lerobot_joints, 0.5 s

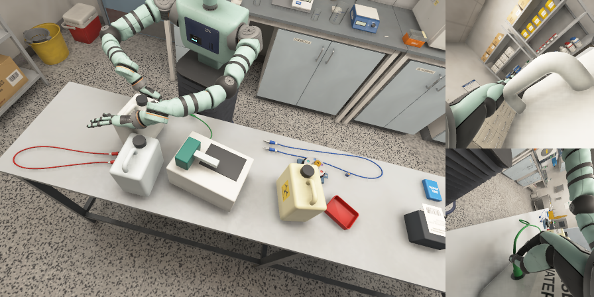R joints 72 41 -56 95 114 -70 -48, 504 3 54, 37 20 -91, -47 88 0, 0, tips 22 41 102, 14 52 105, 5 38 53. L joints 87 30 -56 45 122 -48 -22, 715 10 144, 20 -38 -90, -57 70 -43, 24, tips 45 -88 62, 23 -121 81, 4 -129 86. Torso joints 237. Base. Camera 988 527 853, -50 -18 -85, -48 87 11
{"right_j1.pos": 72.2, "right_j2.pos": 41.1, "right_j3.pos": -55.7, "right_j4.pos": 94.6, "right_j5.pos": 114.4, "right_j6.pos": -69.6, "right_j7.pos": -48.1, "right_grip.pos": 0, "right_thumb_x.pos": 21.5, "right_thumb_y.pos": 41.2, "right_thumb_z.pos": 101.7, "right_index_x.pos": 14.2, "right_index_y.pos": 52.1, "right_index_z.pos": 105.0, "right_middle_x.pos": 5.4, "right_middle_y.pos": 37.7, "right_middle_z.pos": 52.8, "left_j1.pos": 87.4, "left_j2.pos": 29.6, "left_j3.pos": -56.4, "left_j4.pos": 44.8, "left_j5.pos": 121.9, "left_j6.pos": -47.7, "left_j7.pos": -22.1, "left_grip.pos": 30, "left_thumb_x.pos": 45.4, "left_thumb_y.pos": -88.1, "left_thumb_z.pos": 62.1, "left_index_x.pos": 22.8, "left_index_y.pos": -120.7, "left_index_z.pos": 81.0, "left_middle_x.pos": 3.8, "left_middle_y.pos": -128.9, "left_middle_z.pos": 85.9, "t1.pos": 237.3, "forward.pos": 0.0, "left.pos": 0.0, "turn_left.pos": 0.0}

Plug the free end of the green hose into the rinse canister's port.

{"right_j1.pos": 72.2, "right_j2.pos": 41.4, "right_j3.pos": -55.7, "right_j4.pos": 95.2, "right_j5.pos": 113.6, "right_j6.pos": -69.0, "right_j7.pos": -46.9, "right_grip.pos": 0, "right_thumb_x.pos": 18.5, "right_thumb_y.pos": 67.8, "right_thumb_z.pos": 83.7, "right_index_x.pos": 20.0, "right_index_y.pos": 18.0, "right_index_z.pos": 85.1, "right_middle_x.pos": 5.4, "right_middle_y.pos": 37.8, "right_middle_z.pos": 52.8, "left_j1.pos": 85.9, "left_j2.pos": 30.8, "left_j3.pos": -57.3, "left_j4.pos": 48.7, "left_j5.pos": 117.7, "left_j6.pos": -41.9, "left_j7.pos": -22.9, "left_grip.pos": 35, "left_thumb_x.pos": 54.5, "left_thumb_y.pos": -83.7, "left_thumb_z.pos": 62.2, "left_index_x.pos": 22.7, "left_index_y.pos": -120.8, "left_index_z.pos": 80.9, "left_middle_x.pos": 3.2, "left_middle_y.pos": -128.7, "left_middle_z.pos": 85.2, "t1.pos": 236.8, "forward.pos": -0.2, "left.pos": 0.0, "turn_left.pos": 0.0}
